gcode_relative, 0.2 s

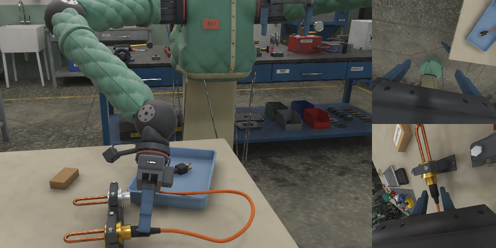R 1076 -300 901, 66 -12 -75, -75 -6 -65, 31. L 635 93 1204, 0 0 -100, 0 -100 0, 110. Camera 1609 -268 1299, -93 8 -35, 8 100 0

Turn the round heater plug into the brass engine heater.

T1 G91 G1 X1.2 Y-0.1 Z-0.5 A-0.7 B7.5 C-0.1 S30.7
T2 G91 G1 X-0.1 Y-0.1 Z0.0
